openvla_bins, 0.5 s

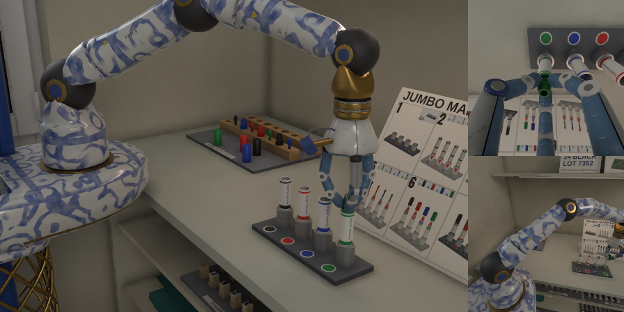R 193 76 938, 2 94 33, -4 -33 94, 11, tips 0 -15 146, 10 6 146, -13 7 145. Base. Camera 522, -1 -94 -34

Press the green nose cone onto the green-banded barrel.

128 122 126 128 128 128 25 129 114 134 142 138 136 113 139 137 128 128 128
